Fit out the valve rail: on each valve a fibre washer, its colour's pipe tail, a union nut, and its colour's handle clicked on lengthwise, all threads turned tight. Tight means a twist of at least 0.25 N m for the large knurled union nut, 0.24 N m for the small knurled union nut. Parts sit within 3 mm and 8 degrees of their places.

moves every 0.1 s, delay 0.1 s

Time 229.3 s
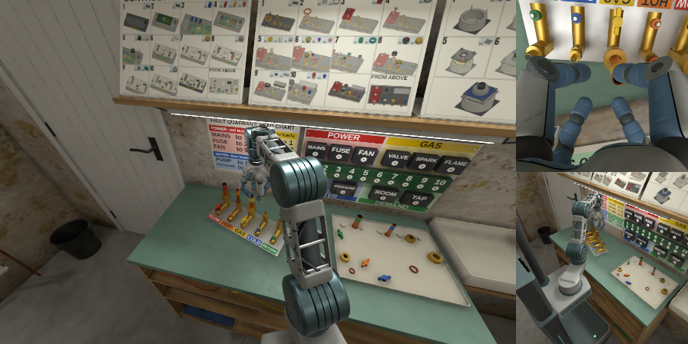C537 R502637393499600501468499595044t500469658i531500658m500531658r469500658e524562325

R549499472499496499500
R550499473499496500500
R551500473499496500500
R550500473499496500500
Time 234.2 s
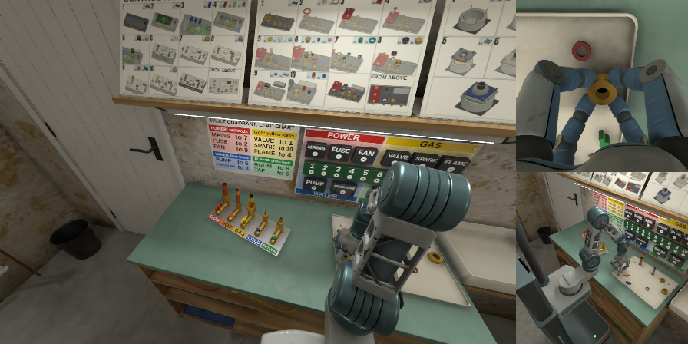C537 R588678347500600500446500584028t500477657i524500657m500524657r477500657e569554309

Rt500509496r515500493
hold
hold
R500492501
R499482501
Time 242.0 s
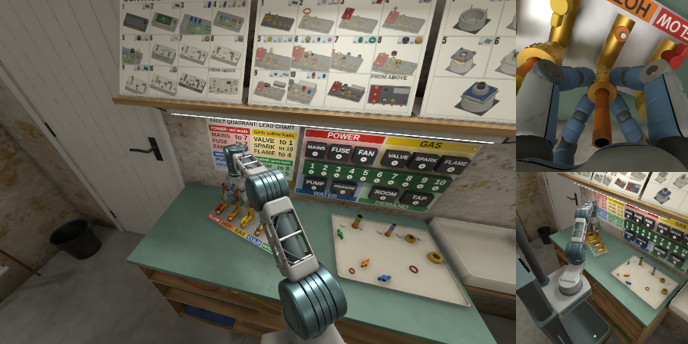C537 R477661407500600500442500581029t500476657i525500657m500523657r477500657e507584342

R500499500500555500500t500512494i481500490m500482490r519500490
R500499500500554500500t500510495i484500492m500484492r516500492
R500499500500538500500t500503499i494500498m500495498r506500498
R500499500500519500500t500499500i501500500m500501500r499500500
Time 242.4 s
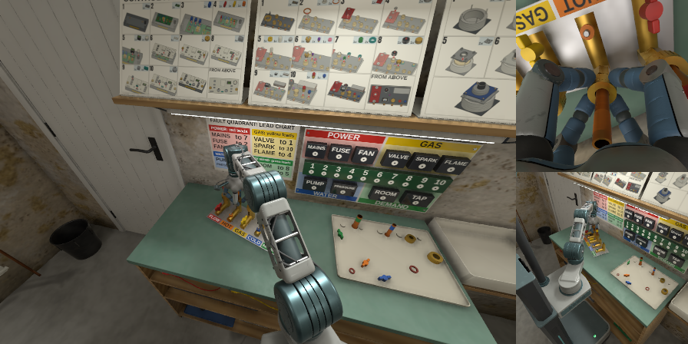C537 R477661407500600500512500599028t500476656i524500657m500523656r477500657e506584342

R500499500500503500500t500497500i504500500m500504500r497500500
R500499500500491500500t500496500i504500500m500504500r496500500
R500499500500472500500
R500500500500454500500
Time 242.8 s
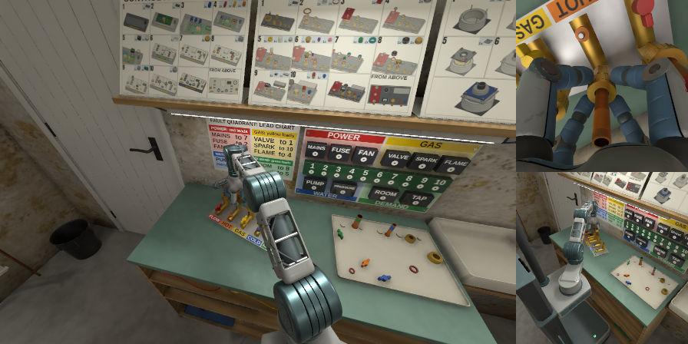C537 R477661407500600500511500599035t500473657i528500657m500527657r474500657e506584342

R501500500500445500500t500499500i502500500m500502500r497500500
R501500500500446501500t500503501i496500501m500497501r504500501
R500500500500462501500
R500500500500481500500t500504500r505500500
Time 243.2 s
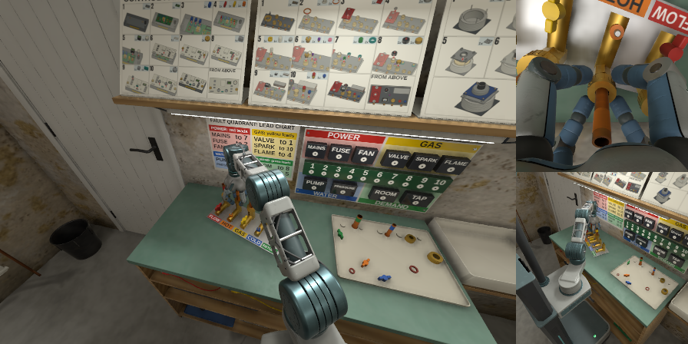C537 R477661407500600500441500581036t500473657i528500658m500527657r473500658e508584343

R500500500500497499500t500501500i498500499m500499500r502500499
R500500500500509500500t500507497i487500494m500489495r512500494
R500500500500529500500t500514493i477500488m500478489r523500488
R500500500500547500500t500512494i480500490m500481490r520500490
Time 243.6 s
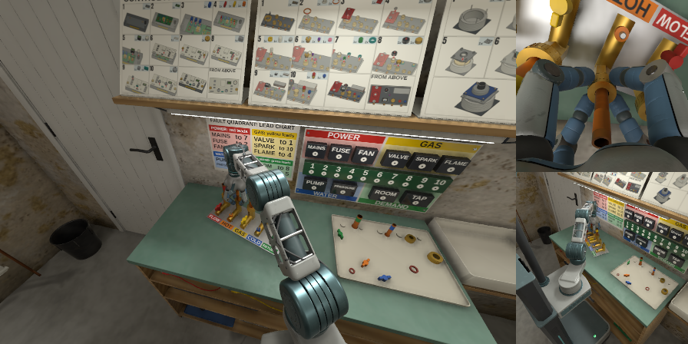C537 R477661407500600500442500581029t500475657i525500657m500524657r477500657e508584343

R500499500500555500500t500512494i479500489m500481490r520500489
R500499500500553500500t500510495i483500491m500484492r517500491
R500499500500538500500t500504499i494500498m500495498r506500498
R500499500500519500500t500499500i501500500m500501500r499500500
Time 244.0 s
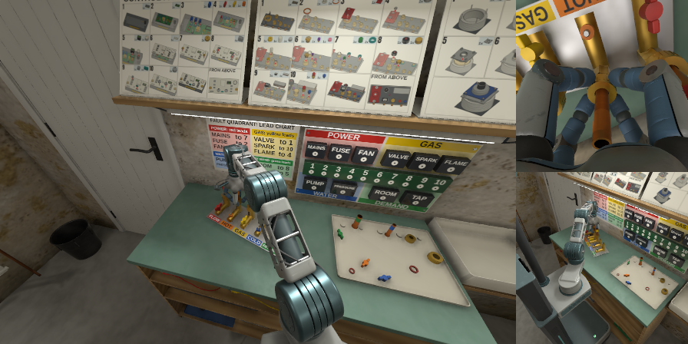C537 R477661407500600500512500599028t500476656i524500657m500523656r477500657e506584342

R500499500500503500500t500497500i503500500m500503500r497500500
R500499500500491500500t500496500i504500500m500504500r496500500
R500500500500472500500
R501500500500454500500t500499500m500503500r497500500
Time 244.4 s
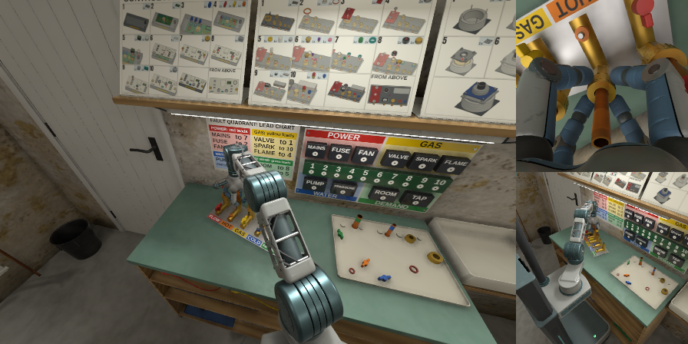C537 R477661407500600500511500599035t500472657i527500657m500526657r474500657e506584342

R501500500500445500500t500499500i502500500m500503500r497500500
R500500500500447500500t500503501i496500500m500497501r504500500
R500500499500462500500m500497501r504500500e500499500
R500500500500481500500t500504500
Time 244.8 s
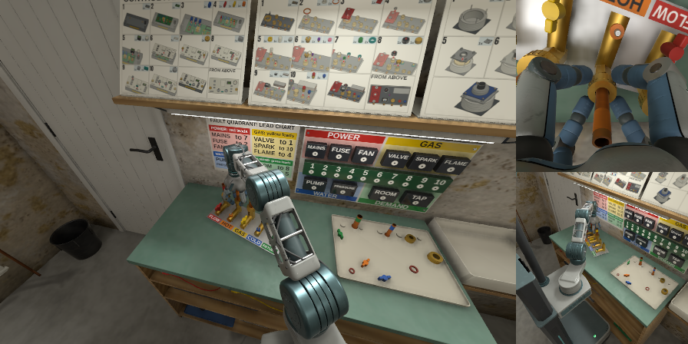C537 R477661407500600500441500581036t500473657i527500657m500527657r473500657e508584343

R500500500500497500500t500501500i499500500m500499500r501500500
R500500500500509500500t500507497i489500495m500489495r511500495
R500500500500528500500t500511495i483500492m500483492r517500492
R500500500500546500500t500508496i486500494m500487494r512500494
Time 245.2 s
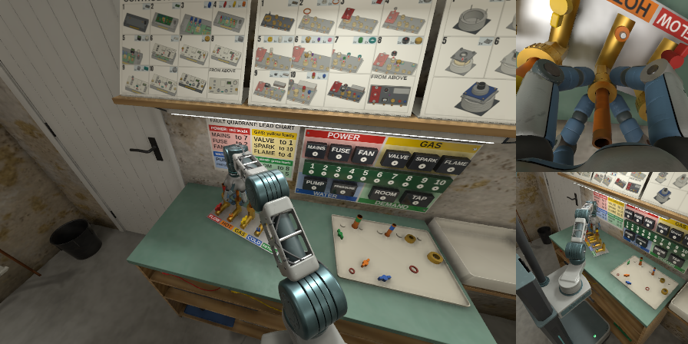C537 R477661407500600500438500578031t500475657i526500657m500525657r476500657e507584342

R500499500500555500500t500510495i484500492m500486493r515500493
R500499500500554500500t500508496i487500494m500488494r512500494
R500499500500538500500t500503499i496500498m500496498r504500498
R500499500500519500500t500499500i501500500m500501500r499500500
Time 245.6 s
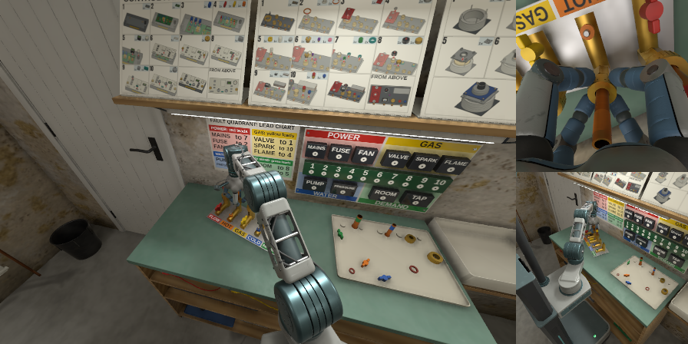C537 R477661407500600500512500599029t500476656i524500657m500523656r477500656e506584342

R500499500501503500500t500497500i503500500m500503500r497500500
R500499500501491500500t500497500i504500500m500504500r497500500
R500499500500472500500t500498500i503500500m500503500
R500500500499454500500i501500500
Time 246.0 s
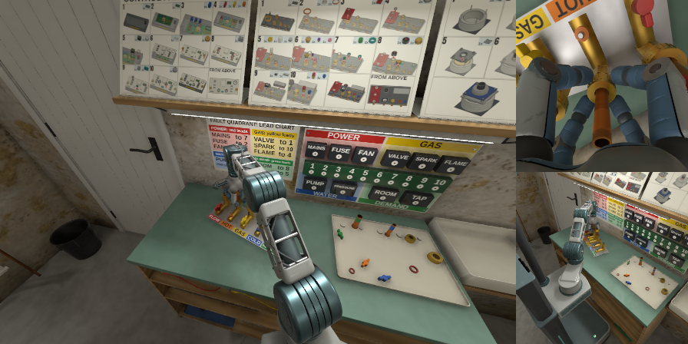C537 R477661407500600501511499599036t500472657i528500657m500527657r474500656e506584341

R501501500499445500500t500499500i501500500m500502500r498500500
R500500500500446500500t500503501i497500501m500497501r503500501
R500500500500462500500m500497501r503500501
R500500500500481500500t500504501i496500501
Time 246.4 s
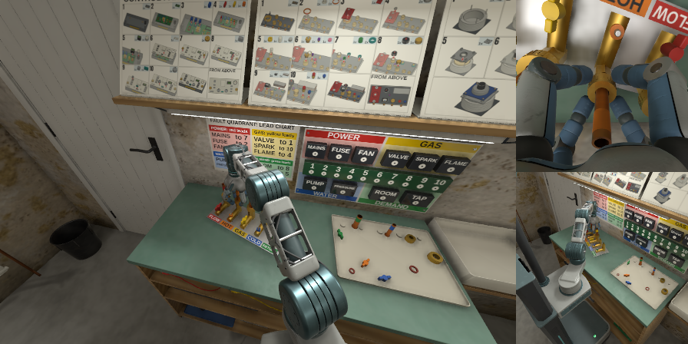C537 R477661407500600500447500585037t500472657i529500657m500528657r473500657e507584343

R500500500500497500500t500502500i498500500r501500500
R500500500500509500500t500506497i491500496m500491496r509500496
R500500500500529500500t500513494i481500491m500481491r519500491
R500500500500546500500t500513494i481500491
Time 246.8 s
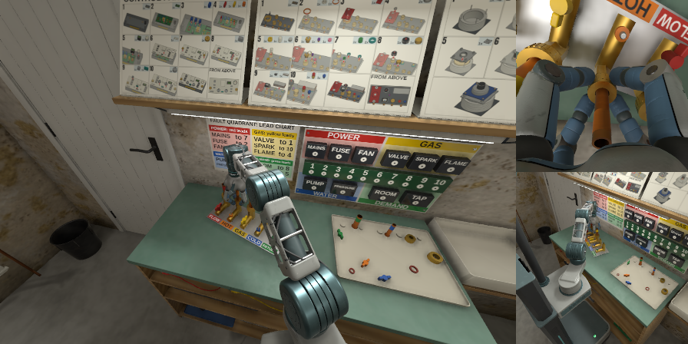C537 R477661407500600500442500581029t500476657i525500657m500524657r477500657e508584343

R500499500500555500500t500513494i480500490m500481491r519500491
R500499500500553500500t500515492i477500488m500478488r522500488
R500499500501534500500t500516491i475500486m500476486r524500486
R500499500501513500500t500517491i474500485m500475485r526500485
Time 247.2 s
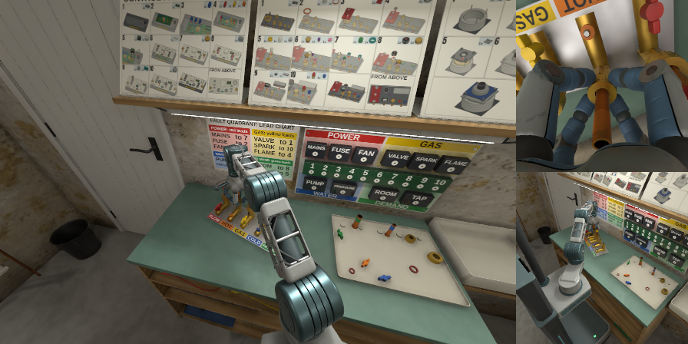C537 R477661407500600499511500599027t500477656i524500657m500523656r478500656e506585342

Rt500518491i473500484m500473485r527500485
Rt500516493i475500487m500476487r524500487
R500498500500500500500t500512494i481500490m500481490r519500490
R500498500500504500500t500504498i493500497m500494497r507500497
R500499500500506501500t500499500i501500500m500501500r499500500
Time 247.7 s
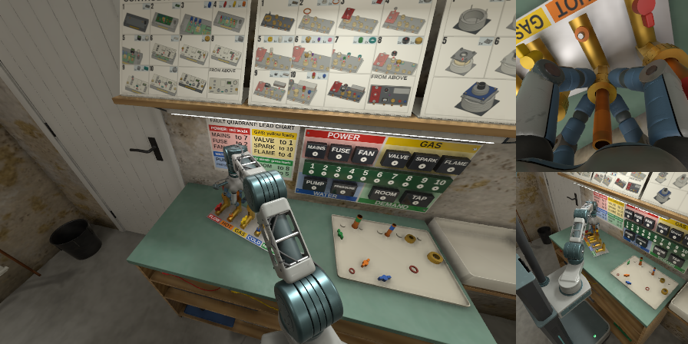C537 R477661407500600500516500599027t500477656i524500657m500522656r478500656e506584342

R500499500500501501500t500497500i503500500m500503500r497500500
R500499500500492500500t500497500i504500500m500503500r497500500
R500499500500472500500
R500500500500454500500
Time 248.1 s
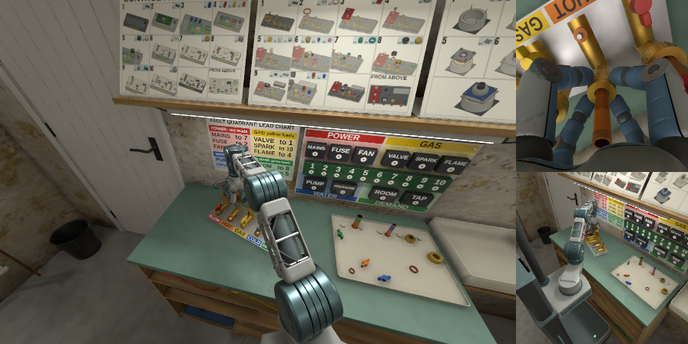C537 R477661407500600500516500599033t500473656i526500657m500525656r474500657e506584342

R501500500500445500500m500501500
R501501500500447499500t500503501i497500501m500497501r503500501
R500500500500463500500m500497501
R500500499500481500500t500503501i496500501r503500501
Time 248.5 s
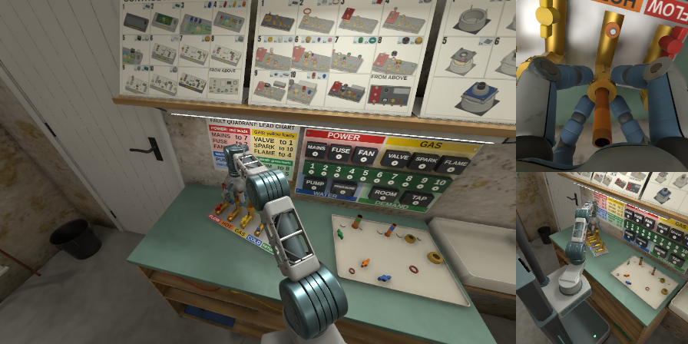C537 R477661407500600500447500585035t500473657i528500657m500526657r474500657e508584343

R500500500500496500500t500501500i499500500m500499500r501500500
R500500500500509500500t500508496i488500494m500488494r512500494
R500500500500529500500t500514493i479500489m500478489r522500489
R500500500500546500500e492500497
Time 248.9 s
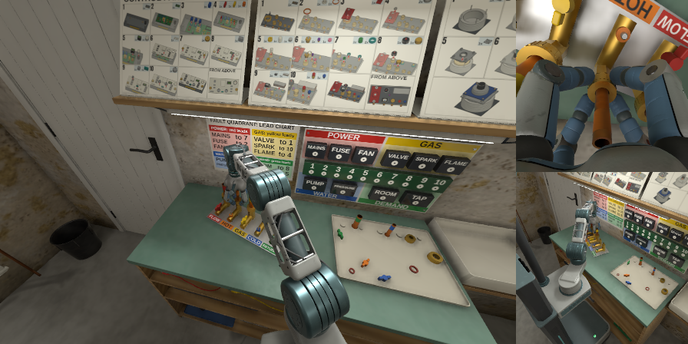C537 R477661407500600500438500578030t500475657i525500658m500524657r476500657e508584343

R500499500500555500500t500514493i477500488m500477488r522500488
R500499500500554500500t500512494i481500490m500481490r519500490
R500499500500538500500t500504498i494500497m500493497r507500497
R500499500500519500500t500499500i501500500m500501500r499500500
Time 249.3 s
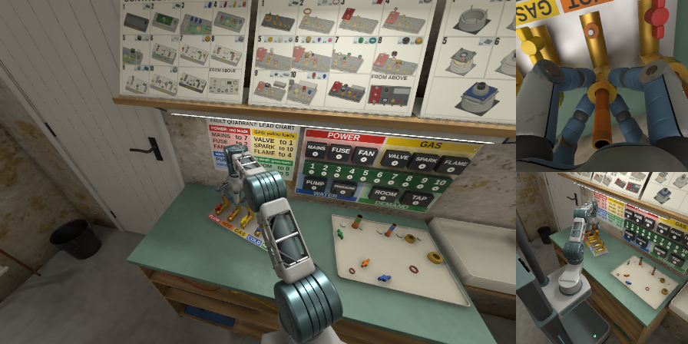C537 R477661407500600500496500600027t500477656i524500657m500523657r478500657e506584342

R500499500500503500500t500497500i503500500m500504500r497500500
R500499500500491500500t500496500i504500500m500504500r496500500
R500499500500472500500m500503500
R500500500500454500500m500503500r497500500
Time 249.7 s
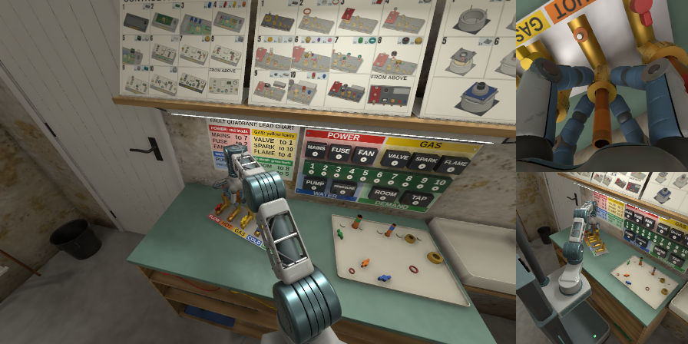C537 R477661407500600500516500599034t500473657i527500657m500526657r474500657e505584341

R500500500500445500500t500499500i502500500r497500500
R500500500500446500500t500503501i496500501m500497501r504500501
R501500500500462500500i496500501r504500501
R501500500499481500500t500504500r504500500
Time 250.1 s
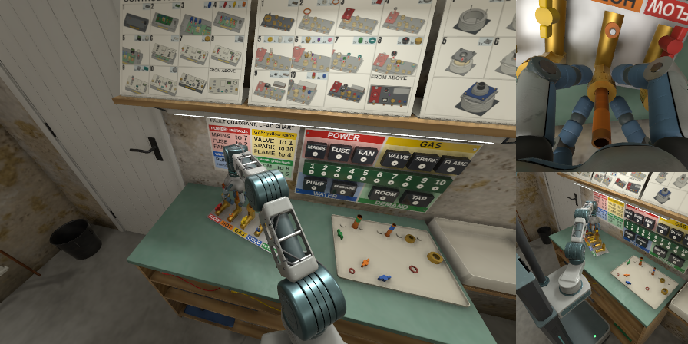C537 R477661407500600500447500585038t500472657i529500657m500528657r472500657e507584342

R500500500499497500500t500501499i499500499m500499499
R500500500500509500500t500507497i488500495m500489495r512500495
R500500500501528500500t500512494i480500490m500481490r519500490
R500500500500546500500t500514494i478500489m500479490r522500489
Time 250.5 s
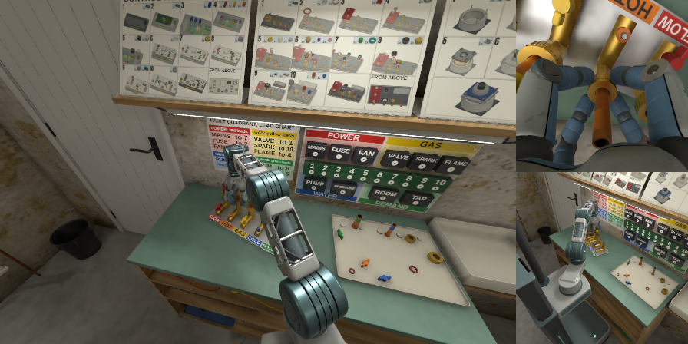C537 R477661407500600500438500578031t500475657i526500657m500525657r476500657e508584343

R500499500500555500500t500514493i476500488m500478489r522500488
R500499500500554500500t500511495i481500491m500483492r518500491
R500499500500538500500t500504499i493500498m500494498r506500498
R500499500500519500500t500499500i501500500m500502500r499500500
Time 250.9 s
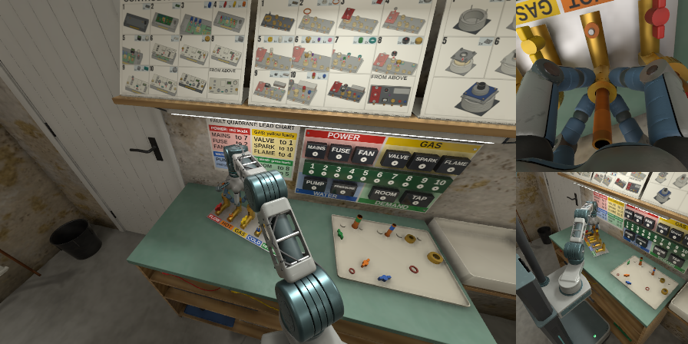C537 R477661407500600500505500600028t500476656i525500657m500523656r477500657e506584342

R500499500500504500500t500497500i503500500m500504500r497500500
R500500500500492500500t500497500i503500500r497500500
R500500500500471500500
R500500500500453500500
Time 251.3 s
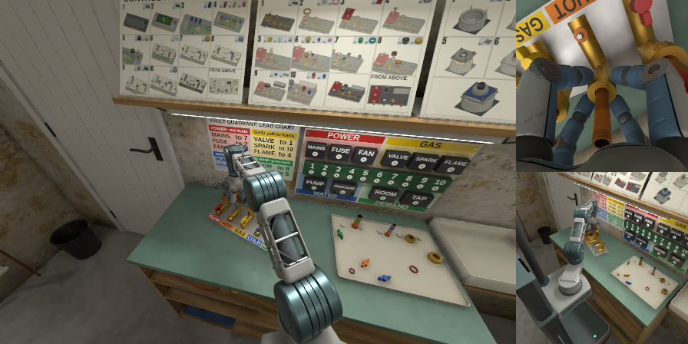C537 R477661407500600500516500599035t500473657i527500657m500526657r474500657e506584342

R500500500500445500500t500499500i502500500m500502500r497500500
R500500500500447500500t500503501i495500500m500497501r504500500
R500500500500462500500i495500500m500497501
R500500500500481500500t500504501
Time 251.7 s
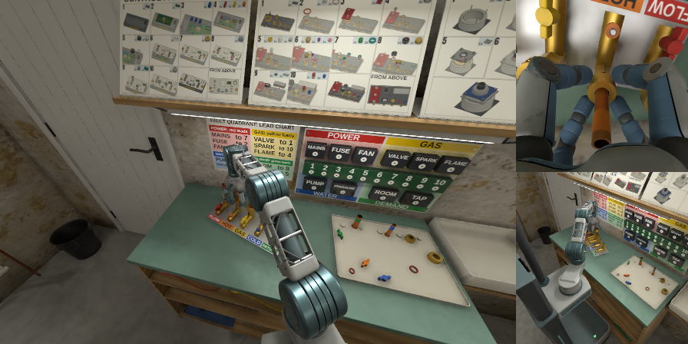C537 R477661407500600500455500589037t500472657i529500657m500528657r473500657e508584343

R500500500500497500500t500503498i495500498m500496498r504500498
R500500500500509500500t500510495i484500493m500486493r515500493
R500500500500528500500t500513493i479500489m500480490r520500489
R500499500500546500500m500482491r519500490
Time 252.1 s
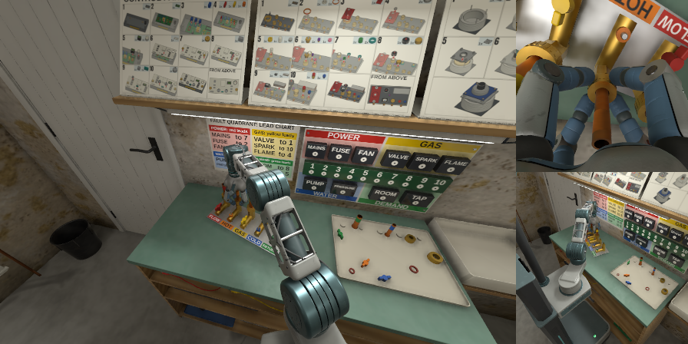C537 R477661407500600500438500578029t500475657i525500657m500524656r477500657e508584343

R500499500500555500500t500513494i478500488m500481490r521500489
R500499500500554500500t500511495i482500491m500484492r517500491
R500499500500538500500t500504499i494500498m500495498r506500498
R500498500501519500500t500499500i501500500m500501500r499500500
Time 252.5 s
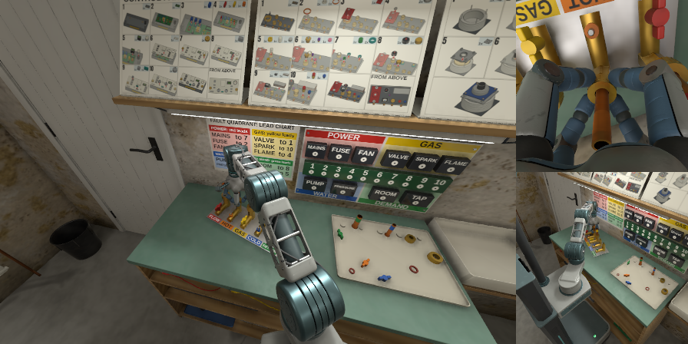C537 R477662407500600500505500600028t500476656i524500657m500523656r477500656e506585342

R500499500501503500500t500497500i503500500m500503500r497500500
R500499500500492500500t500497500i504500500m500503500r497500500e498500499
R500500500500472500500
R500500500500454500500i502500500m500502500
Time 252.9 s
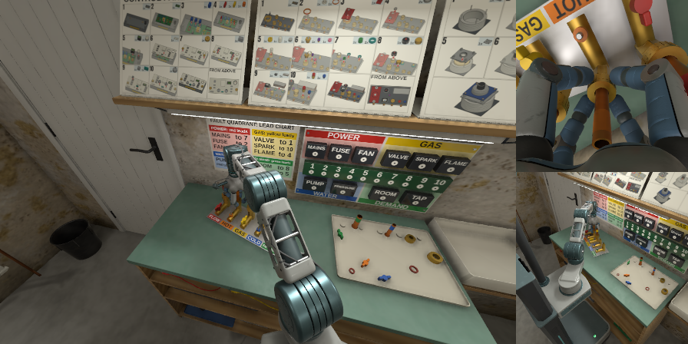C537 R477661407500600500516500599033t500473657i527500657m500525656r474500657e506584342

R501500500500445500500
R501500500499446500500t500503500i496500500m500498501r504500500
R500500499499462500500
R500500500500481500500t500503501
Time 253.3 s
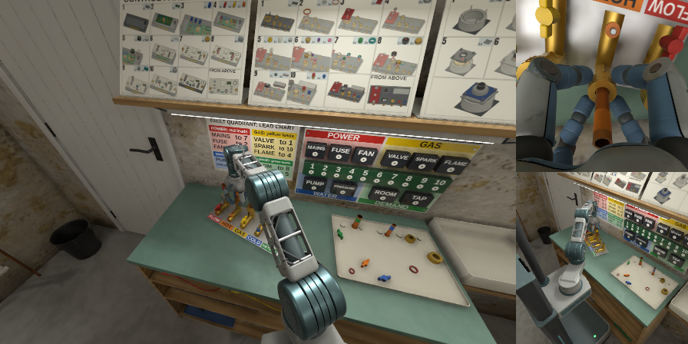C537 R477661407500600500447500585035t500473657i528500657m500527656r474500657e507584342

R500500500500497500500t500499500i499500500m500501500r499500500
R500500500500509500500t500506497i489500495m500489495r511500495
R500500500500528500500t500514493i477500489m500478489r523500489
R500500500500546500500i478500489r522500489
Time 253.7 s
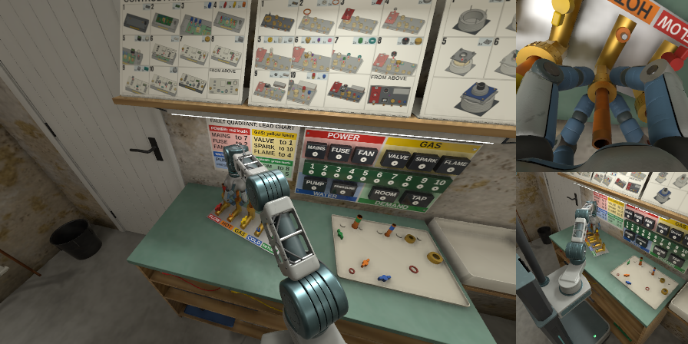C537 R477661407500600500438500578031t500475657i525500657m500525657r476500657e508584343

R500499500500555500500i478500489r521500489
R500499500500553500500t500514493i476500487m500478488r524500487
R500499500500534500500t500516492i473500485m500475486r527500485
R500499500500513500500t500517492i472500484m500474485r528500484
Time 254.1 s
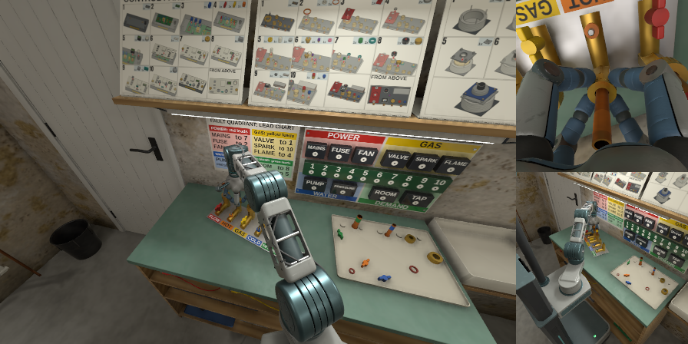C537 R477662407500600500505500600027t500476656i524500657m500523656r478500656e506584342

Rt500515493i475500486m500477487r525500486
Rt500511495i480500490m500482491r519500490
R500499500501501500500t500508497i485500493m500486494r515500493
R500499500501504500500t500503499i495500498m500495498r505500498
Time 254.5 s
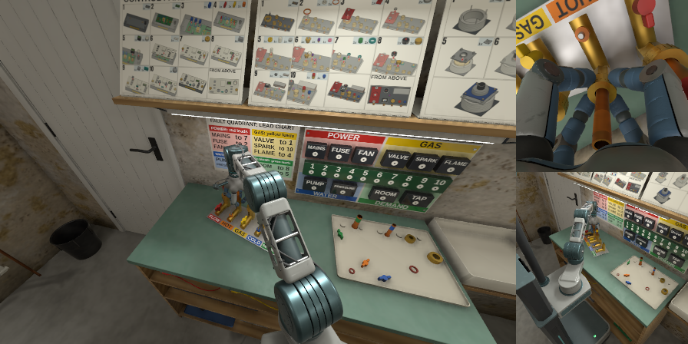C537 R477662407500600500516500599027t500476656i524500657m500523656r478500656e506585342

R500499500500506500500t500499500i501500500m500501500r499500500
R500499500500501500500t500497500i503500500m500503500r497500500
R500500500500492500500i503500500
R500500500500472500500
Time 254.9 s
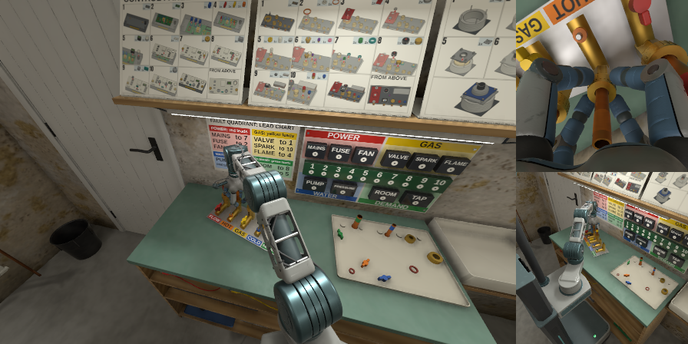C537 R477661407500600500519500598033t500474656i526500657m500525657r475500657e506584342

R500500500499454500500m500501500
R500500500500445500500
R501500500500447500500t500502501i496500500m500497501r504500500
R500500499500462500500m500497501r503500501
